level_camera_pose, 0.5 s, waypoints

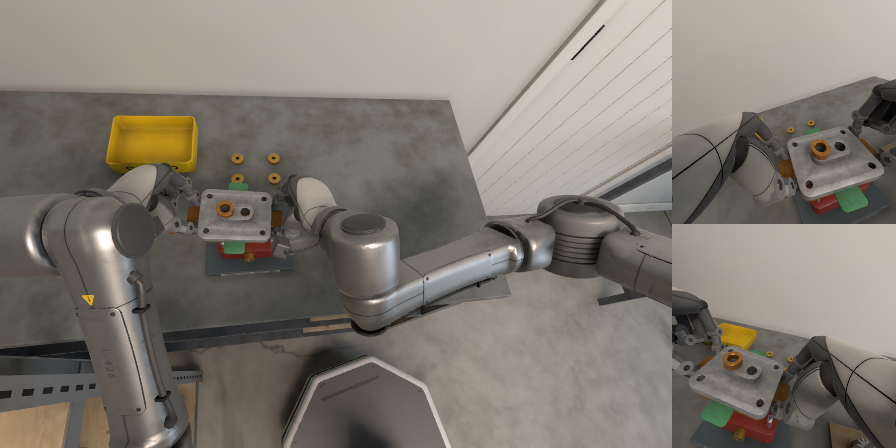R -23 520 234, -44 90 3, -4 -5 100, 14, tips 15 29 134, 17 71 135, 7 48 68, -11 46 60. L -155 511 229, 38 92 3, 13 -2 -99, 15, tips 15 -27 134, 18 -69 135, 7 -49 68, -12 -47 60. Base. Camera 1506, 14 91 40, 99 -15 0
R494630309456590503496495600014t500500500i500500500m500500500r500500500 L461628307538592503513498401015t500500500i500500500m500500500r500500500 B500500500

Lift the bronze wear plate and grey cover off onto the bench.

R494626311461592495489500599001t504534487i506467485 L461625308543590501519492402000t504464487i504532486m500501501
